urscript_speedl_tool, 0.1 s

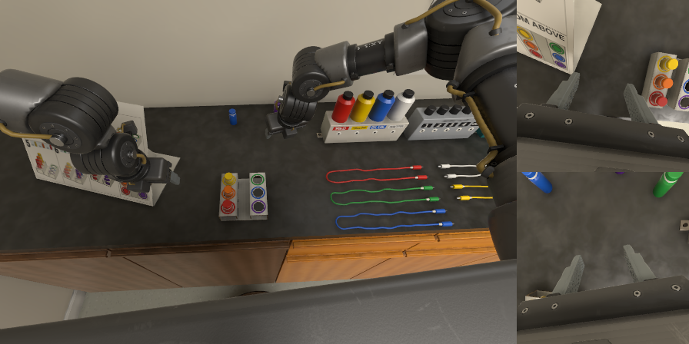R 65 537 513, -13 90 42, 95 0 30, 62. L -249 496 309, 1 94 34, 100 0 -3, 70. Base. Head -7 56. Camera 643, 0 83 56, 100 0 0

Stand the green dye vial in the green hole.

speedl(in_tool([0.139, 0.172, 0.076, -0.20, 0.01, 0.35]), a=5) # right
rq_move(111) # right
speedl(in_tool([0.000, 0.000, 0.000, 0.00, 0.00, 0.00]), a=5) # left
rq_move(93) # left
set_base([0.000, 0.000, 0.00])
set_head([0.00, 0.00])
